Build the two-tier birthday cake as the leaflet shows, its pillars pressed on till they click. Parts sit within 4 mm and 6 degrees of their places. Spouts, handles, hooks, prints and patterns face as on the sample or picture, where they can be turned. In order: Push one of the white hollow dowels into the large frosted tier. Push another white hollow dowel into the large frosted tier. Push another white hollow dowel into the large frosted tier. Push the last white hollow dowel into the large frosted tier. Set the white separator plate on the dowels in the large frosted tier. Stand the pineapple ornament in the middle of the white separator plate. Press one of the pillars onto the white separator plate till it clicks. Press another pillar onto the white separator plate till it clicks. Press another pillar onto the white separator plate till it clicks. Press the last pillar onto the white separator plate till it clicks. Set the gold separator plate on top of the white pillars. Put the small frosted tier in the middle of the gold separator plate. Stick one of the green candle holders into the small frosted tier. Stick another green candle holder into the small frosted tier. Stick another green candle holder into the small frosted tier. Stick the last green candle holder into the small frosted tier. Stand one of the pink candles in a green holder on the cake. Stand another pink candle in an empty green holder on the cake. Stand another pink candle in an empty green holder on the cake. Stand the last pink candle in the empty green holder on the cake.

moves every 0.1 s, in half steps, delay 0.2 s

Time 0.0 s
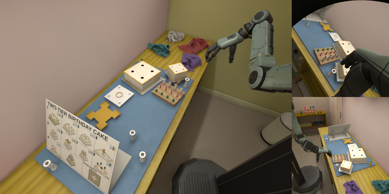C549 R616627435500600500401500512115t519487648i527625649m505626650r484626645e626599358

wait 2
Ri501500500m501500500r500488501
Ri502500500m502500500r500451492
Ri503500500m502500500r502430465
Rm502500500r503442438
Rr503474446
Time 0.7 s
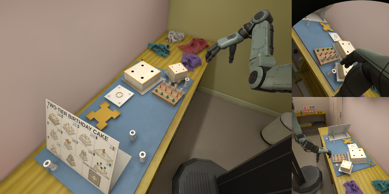C549 R616627435500600500401500512115t519487648i529625649m507626650r483590642e626599358

hold
hold
R500498500i500499500
R499492498500506500500t500504501i500494501m500496500
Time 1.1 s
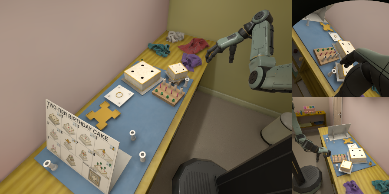C549 R616627435500600500401500512115t519487647i530625649m508626650r486548582e626599358

R497486497500512500500t500507501i500491501m500493500
R492482496501516502500t500509501i500489500m500490500
R488478496501518502500t500510500i500490500m500490500
R483480494500522500500t500510500i500490500m500489500
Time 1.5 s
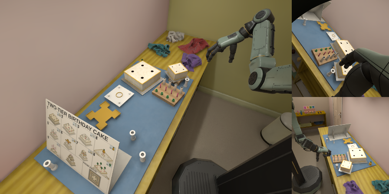C549 R615625435500600500402500518107t520493649i530617650m508620650r486548580e626599358

R475482490500526500500t500511500i500490500m500489500
R465484485501528502500t500510500i500489500m500489500
R457486482501532502500t500511500i500490500m500490500
R453492481501534502500t500511500i500490500m500490500
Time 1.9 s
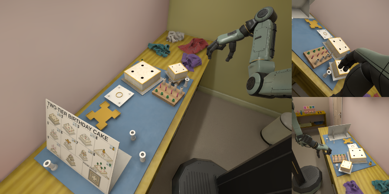C549 R611621433499600501407499536080t520506649i530603650m508606650r486548580e624603354

R451496482501534502500t500510500i500490500m500489500
R453498483501534502500t500510500i500489500m500489500
R458498484501530502500t500509500i500489500m500489500
R468498488501524502500t500509500i500495500m500490500
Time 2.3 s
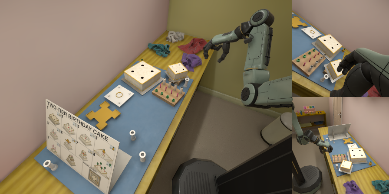C549 R600619429498600501419498559053t520519649i530590650m508592650r486548580e618610346

R480498492501518502500t500509500i500496500m500495500
R487500494500512500500t500503500m500497500
R493500498500506500500i500499500
Rt500503499i500497499m500497499r500501499
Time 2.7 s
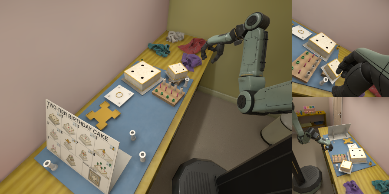C549 R594619427498600502430497572032t520530649i530581650m508582650r486548580e614614340

Rt500501500i501500500m500499500
R499500498500500500500t500502500i500499500m500499500
Rt500505499i500498499m500498499r500500498
Rt500501500i500501500m500501500r500499500
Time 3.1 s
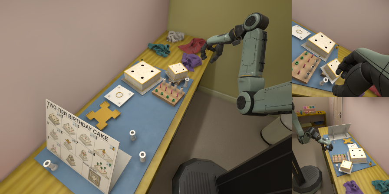C549 R593619427498600502432497573029t520531649i531579650m508580650r486549579e613615339

Rr500500501
R497500499 B500500499
hold
B500500498
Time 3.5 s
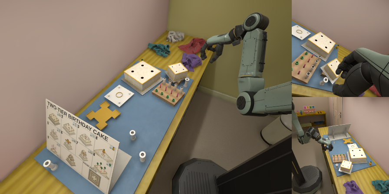C549 R593619427498600502432497573028t520533648i531580650m508580650r486548579e613615339

B500500497
R497500499 B500500496
R496500499 B500500496
R493500498500498500500 B500500495
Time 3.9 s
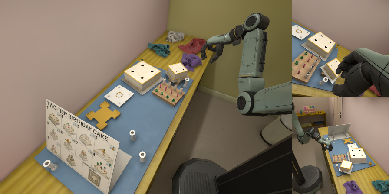C549 R594619427498600502432497573029t520533649i531580650m508581650r486549580e613615339

R493500498 B500500495
R490500497500498500500 B500500494
R490500497500498500500 B500500494
R490500497500498500500 B500500493
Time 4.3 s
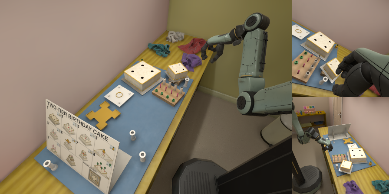C549 R594619427498600502432497574029t520533649i531580650m508581650r486549580e613615339

R489500498500498500500 B500500493
R486498497500496500500 B500500492
R485498495 B500500492
R485500495500498500500 B500500491
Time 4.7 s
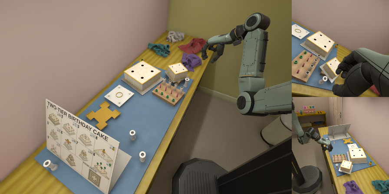C549 R595619427498600502433497574029t520533649i531580650m508581650r486549580e613615339

R484500497500496500500 B500500490
R484500497 B500500490
R482500496501496502500 B500500490
R479500495501496502500 B500500489
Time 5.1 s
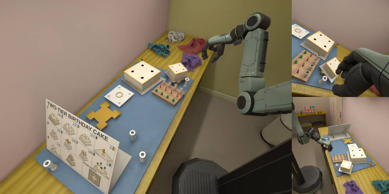C549 R595619427498600502433497574029t520533649i531580650m508581650r486549580e614615340

R479500495500496500500 B500500488
R481500494500496500500 B500500488
R478500493500496500500 B500500487
R476500494500494500500 B500500487
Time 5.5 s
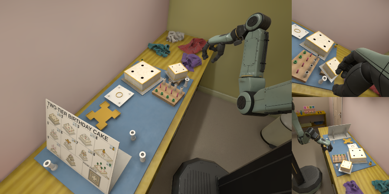C549 R596619427498600502433497574029t520533649i531580650m508581650r486549580e614615340

R475498494500494500500 B500500486
R475498494500496500500 B500500486
R475500494500496500500 B500500485
R472500493500494500500 B500500485
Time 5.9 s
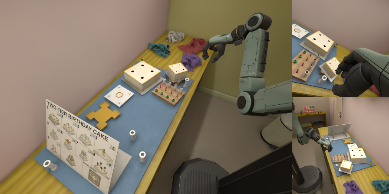C549 R596619427498600503433497574029t520533649i531580650m508581650r486549580e614616340

R472500493500494500500 B500500484
R469500492500494500500 B500500484
R469500492500494500500 B500500484
R469500492500492500500 B500500483
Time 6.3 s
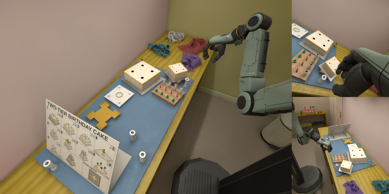C549 R597619427498600503434497575029t520533649i531580650m508581650r486549580e614616340

R468500493501492502500 B500500482
R468500493501494502500 B500500482
R468500493500494500500 B500500482
R465500492498492501500 B500500482
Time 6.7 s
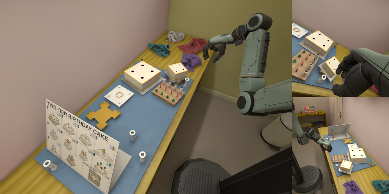C549 R597619428498600503434496575029t520533649i531580650m508581650r486549580e615616340

R464500490498492501500 B500500481
R463500492500494500500 B500500481
R465500492500494500500 B500500480
R462500490500492500500 B500500480
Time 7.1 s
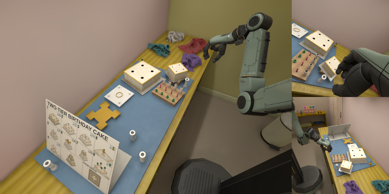C549 R598619428498600502434497575029t520533649i531580650m508581650r486549580e615617341

R462500490500492500500 B500500479
R461500491501492502500 B500500479
R461498491501492502500 B500500479
R461498491500490500500 B500500479
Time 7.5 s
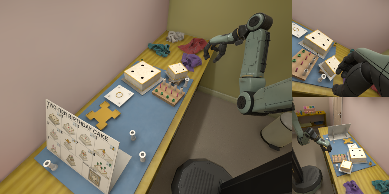C549 R598619428498600502435497576029t520533649i531580650m508581650r486549580e615617341

R461500491500490500500 B500500478
R458500490500492500500 B500500478
R458500490500492500500 B500500478
R456500491500492500500 B500500477
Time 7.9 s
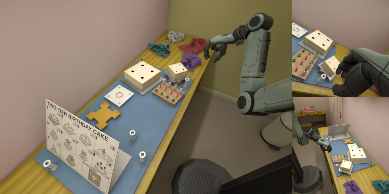C549 R599619428498600503434497575029t520533649i531580650m508581650r486549580e616618341

R456500491501492502500 B500500477
R458500490499490503500 B500500477
R455500489498490501500 B500500477
R456500491500492500500 B500500476
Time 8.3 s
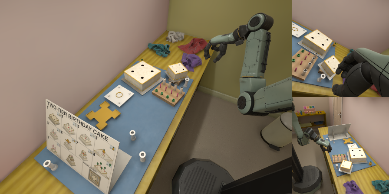C549 R599619428498600503435496576029t520533649i531580650m508581650r486549580e617618342

R454500491500492500500 B500500476
R454500489500490500500 B500500476
R454500489500490500500 B500500476
R454500489501490502500 B500500476
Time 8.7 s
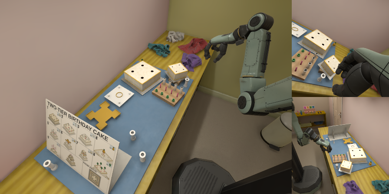C549 R599619428498600502435497576029t520533649i531580650m508581650r486549580e617618342

R454498489501490502500 B500500476
R454498489500490500500 B500500475
R454500489500490500500 B500500475
R454500489500490500500 B500500475
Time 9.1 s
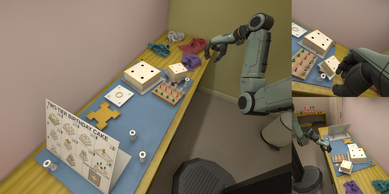C549 R599619428498600503435497576029t520533649i531580650m508581650r486549580e618619342

R452500490501490502500 B500500475
R452500490501490502500 B500500475
R451500488500490500500 B500500475
R451500488498490501500 B500500475
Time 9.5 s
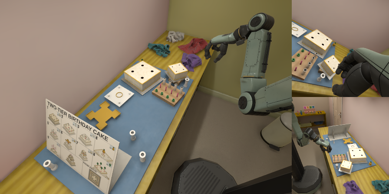C549 R600619428498600503435496576029t520533649i531580650m508581650r486549580e619619343

R452500490498490501500 B500500475
R452500490500490500500 B500500475
R451500488501490502500 B500500475
R451500488501490502500 B500500475
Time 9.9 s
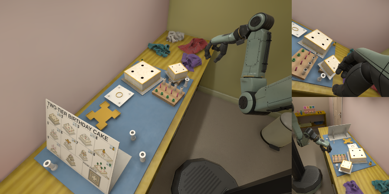C549 R600619428498600502435497576029t520533649i531580650m508581650r486549580e619619343

R452500490500490500500 B500500475
R452500490500490500500 B500500474
R452498490500490500500 B500500474
R451498488501490502500 B500500475
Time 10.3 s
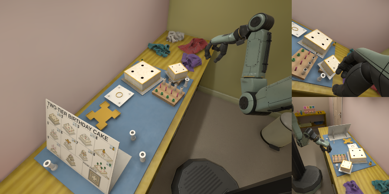C549 R600619428498600503435497576029t520533649i531580650m508581650r486549580e620620343

R449500489501490502500 B500500475
R451500488500490500500 B500500475
R452500490498490501500 B500500475
R452500490498490501500 B500500476
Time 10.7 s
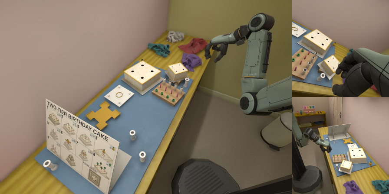C549 R600619428498600503435497576029t520533649i531580650m508581650r486549580e621620343

R452500490500490500500 B500500476
R452500490501490502500 B500500475
R454500489501490502500 B500500475
R454500489500490500500 B500500476
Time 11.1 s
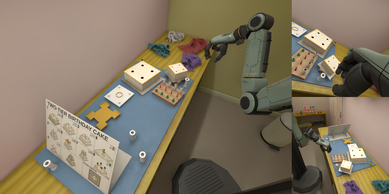C549 R600619428498600502435497576029t520533649i531580650m508581650r486549580e622620344

R454500489500490500500 B500500477
R452500490501492502500 B500500476
R454500489501492502500 B500500476
R455500489500490500500 B500500477
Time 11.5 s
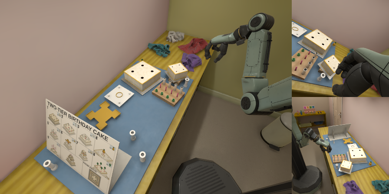C549 R600619428498600503435497576029t520533649i531580650m508581650r486549580e623620344

R454500489500490500500 B500500477
R454500491500490500500 B500500477
R456500491498490501500 B500500477
R456500491499490503500 B500500478
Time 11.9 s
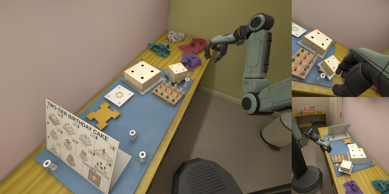C549 R600619428498600503435497576029t520533649i531580650m508581650r486549580e623621344

R456500491501492502500 B500500478
R456500491500492500500 B500500478
R456498491500492500500 B500500478
R456498491500490500500 B500500479
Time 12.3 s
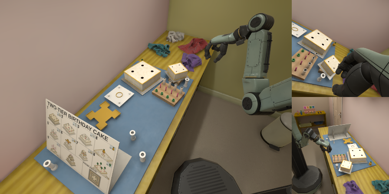C549 R600619428498600503435497576029t520533649i531580650m508581650r486549580e624621344

R458500490500490500500 B500500479
R461500491501492502500 B500500479
R461500491501492502500 B500500480
R461500491500492500500 B500500481
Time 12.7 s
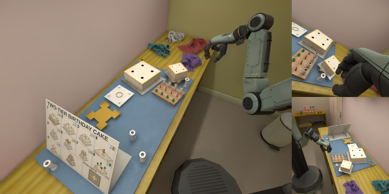C549 R599619428498600503435497576029t520533649i531580650m508581650r486549580e625621344

R459500492500492500500 B500500481
R461500491500492500500 B500500480
R465500492498492501500 B500500481
R465500492499492503500 B500500482
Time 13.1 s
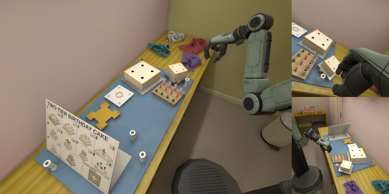C549 R599619428498600503435497576029t520533649i531580650m508581650r486549580e626621344

R463500492501492502500 B500500482
R463500492500494500500 B500500482
R465500492500494500500 B500500483
R465500492500492500500 B500500484
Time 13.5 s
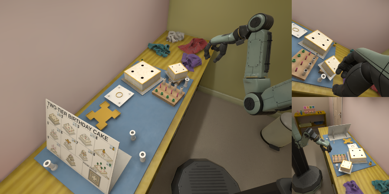C549 R599619428498600502435497576029t520533649i531580650m508581650r486549580e626621344

R466500493500492500500 B500500484
R468500493500494500500 B500500484
R469500492501494502500 B500500485
R472500493501494502500 B500500486
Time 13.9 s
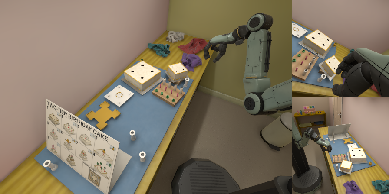C549 R598619428498600502434497575029t520533649i531580650m508581650r486549580e627621344

R470500494500494500500 B500500486
R470500494500494500500 B500500486
R472500493500494500500 B500500486
R475500494500494500500 B500500487
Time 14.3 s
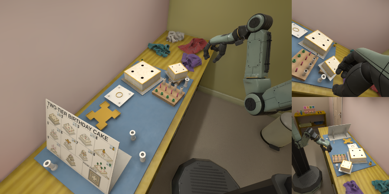C549 R598619428498600503434497575029t520533649i531580650m508581650r486549580e627621344

R476498494500494500500 B500500488
R475500494 B500500489
R475500494499496503500 B500500489
R476500494499494503500 B500500489
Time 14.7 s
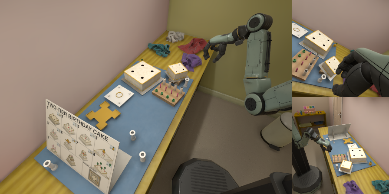C549 R598619428498600503434497575029t520533649i531580650m508581650r486549580e628621344

R480500497500496500500 B500500490
R482500496500496500500 B500500490
R481500494500496500500 B500500491
R481500494500496500500 B500500492
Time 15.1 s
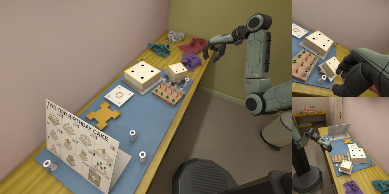C549 R597619428498600502434497575029t520533649i531580650m508581650r486549580e628621344

R482500496500496500500 B500500492
R484500497500496500500 B500500492
R486500497 B500500493
R486498497500498500500 B500500494
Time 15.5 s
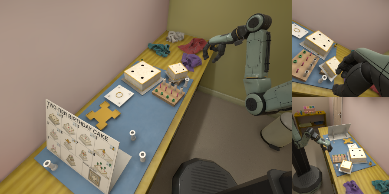C549 R597619427498600502434497575029t520533649i531580650m508581650r486549580e628621344

R486498497500496500500 B500500495
R487500498 B500500495
R489500498500498500500 B500500495
R490500497 B500500496
